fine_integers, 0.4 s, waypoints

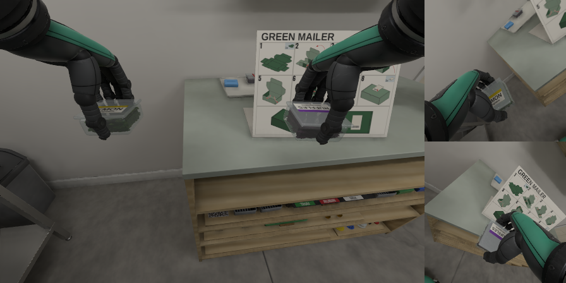R 438 -160 1035, 0 -1 -100, 100 -2 0, 66, tips 16 5 124, 21 87 125, 5 87 125, -13 87 122, -28 85 109. L 446 162 1038, 1 0 -100, -100 0 -1, 67, tips 15 -4 125, 21 -86 126, 5 -86 125, -13 -86 121, -28 -85 109. Base. Head 0 24. Camera 214 2 1176, 76 0 -65, 0 -100 0
43784,-16004,103522,22384,22000,-113,6640,1564,534,12438,2105,8667,12535,468,8683,12514,-1262,8668,12196,-2777,8545,10925,44585,16245,103843,-22208,22155,-72,6719,1546,-412,12462,2080,-8641,12552,453,-8620,12502,-1315,-8614,12139,-2782,-8495,10914,0,0,0,7,4220

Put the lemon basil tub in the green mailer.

43819,-16190,103477,22397,22014,-96,5148,1558,1946,12381,2078,7845,12524,484,8280,12484,-1252,8550,12196,-2765,8538,10927,44613,16067,103886,-22202,22128,-55,5229,1405,-1735,12463,2068,-8078,12554,488,-8235,12447,-1329,-8324,12136,-2696,-8393,10926,171,-3650,43,11,4221
